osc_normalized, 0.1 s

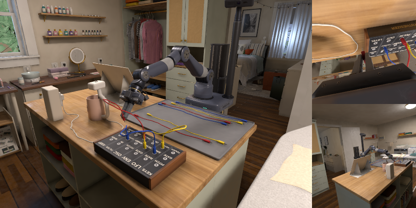R 851 12 104, 66 12 -75, -19 98 -1, 10. Base. Camera 1377 697 470, -69 -63 -34, -67 74 -1

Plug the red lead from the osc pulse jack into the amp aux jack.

[0.101, 0.094, -0.021, 0.026, -0.086, -0.011, 1.00, 0.000, 0.000, 0.000]
